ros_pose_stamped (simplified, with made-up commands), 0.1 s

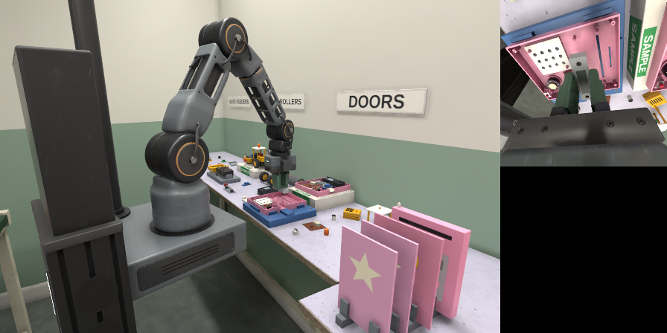R 452 44 94, 0 0 -100, 96 -28 0, 19. Base. Camera -227 -613 385, 62 75 -23, 77 -64 -2
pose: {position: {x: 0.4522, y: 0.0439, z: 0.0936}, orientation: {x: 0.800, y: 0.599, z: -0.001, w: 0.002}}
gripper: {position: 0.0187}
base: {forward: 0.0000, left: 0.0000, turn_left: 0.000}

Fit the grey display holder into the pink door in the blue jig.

pose: {position: {x: 0.4543, y: 0.0546, z: 0.0791}, orientation: {x: 0.782, y: 0.624, z: -0.001, w: 0.002}}
gripper: {position: 0.0098}
